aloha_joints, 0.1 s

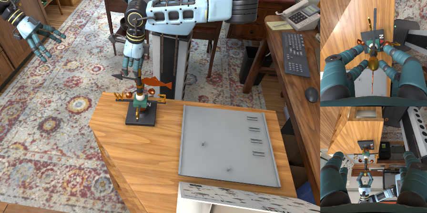R joints 118 77 -114 88 -44 94 1, 429 -333 1068, -14 63 -76, -98 -21 0, 112, tips 19 -66 131, 19 66 131, -19 66 131, -19 -66 131. L joints 115 24 -103 104 112 -75 82, 419 6 1044, 2 -14 -99, -99 -13 0, 36, tips 19 26 131, 19 -26 131, -19 -18 133, -19 18 133. Torso joints 693. Base. Camera 1004 319 1584, -62 -22 -75, -34 94 1
[1.999, 0.426, -1.791, 1.808, 1.957, -1.313, 1.439, 0.32, 0.019, 0.026, 0.131, 0.019, -0.026, 0.131, -0.019, -0.018, 0.133, -0.019, 0.018, 0.133, 2.055, 1.346, -1.987, 1.543, -0.768, 1.636, 0.010, 1.00, 0.019, -0.066, 0.131, 0.019, 0.066, 0.131, -0.019, 0.066, 0.131, -0.019, -0.066, 0.131, 0.693, 0.000, 0.000, 0.000]

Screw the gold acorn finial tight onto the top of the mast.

[1.917, 0.423, -1.712, 1.771, 1.975, -1.416, 0.787, 0.32, 0.019, 0.026, 0.131, 0.019, -0.026, 0.131, -0.019, -0.007, 0.129, -0.019, 0.008, 0.130, 2.056, 1.347, -1.987, 1.544, -0.768, 1.637, 0.010, 1.00, 0.019, -0.066, 0.131, 0.019, 0.066, 0.131, -0.019, 0.066, 0.131, -0.019, -0.066, 0.131, 0.693, 0.000, 0.000, 0.000]
